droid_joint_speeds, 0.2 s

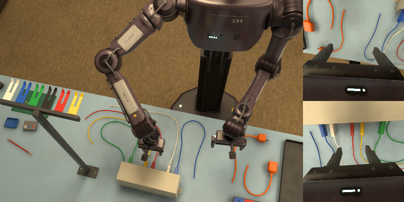R joints 62 47 -93 83 -61 -18 127, 477 -260 156, 5 -1 -100, -8 -100 0, 63. L joints 4 -2 -24 98 0 -103 24, 440 63 222, 0 0 -100, 0 -100 0, 110. Torso joints 928. Base. Camera 952 -91 1659, -43 -12 -89, -13 99 -7

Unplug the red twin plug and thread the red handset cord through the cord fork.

[-0.15, -0.31, -0.02, -0.56, 0.27, 0.03, -0.17, 0.74, 0.00, 0.00, 0.00, 0.00, 0.00, 0.00, 0.00, 0.00, 0.000, 0.000, 0.000, 0.00]
